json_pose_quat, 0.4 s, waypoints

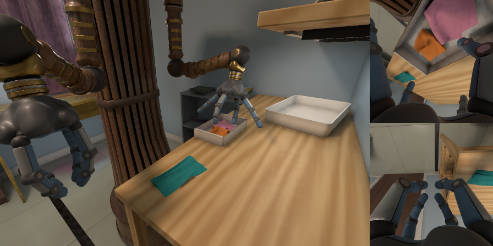R 450 -499 933, 26 0 -96, 67 71 19, 32, tips 0 -26 179, 26 0 179, 0 26 179, -26 0 179. L 491 96 881, 0 -34 -94, -1 94 -34, 162, tips 0 94 179, 146 0 158, 0 -88 179, -145 0 158. Base. Camera 825 -540 1178, -62 68 -40, 75 66 -4
{"right": {"position": [0.450, -0.499, 0.933], "rotation": [0.124, 0.374, 0.918, 0.051], "gripper": 0.032, "thumb": [0.000, -0.026, 0.179], "index": [0.026, 0.000, 0.179], "middle": [0.000, 0.026, 0.179], "ring": [-0.026, 0.000, 0.179]}, "left": {"position": [0.491, 0.096, 0.881], "rotation": [0.000, 0.007, -0.985, 0.172], "gripper": 0.162, "thumb": [0.000, 0.094, 0.179], "index": [0.146, 0.000, 0.158], "middle": [0.000, -0.088, 0.179], "ring": [-0.145, 0.000, 0.158]}, "base": [0.000, 0.000, 0.000]}

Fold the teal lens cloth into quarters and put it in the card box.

{"right": {"rotation": [0.125, 0.375, 0.917, 0.051]}, "left": {"position": [0.491, 0.096, 0.862], "rotation": [0.001, 0.008, -0.985, 0.172], "gripper": 0.159, "thumb": [0.000, 0.090, 0.179], "middle": [0.000, -0.089, 0.179], "ring": [-0.147, 0.000, 0.158]}}
